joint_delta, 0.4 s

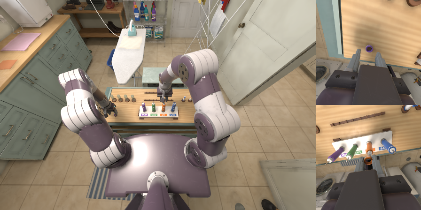R joints -22 23 26 98 0 33 22, 417 -41 219, 0 0 -100, 0 -100 0, 25. L joints 30 40 39 86 0 16 -30, 384 373 67, 0 0 -100, 0 -100 0, 45. Torso joints 849. Base. Head 0 60. Camera 9 2 858, 50 0 -87, 0 -100 0

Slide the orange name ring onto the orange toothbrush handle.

R503500501501500498497495 L497501500500500500503500 B500500500
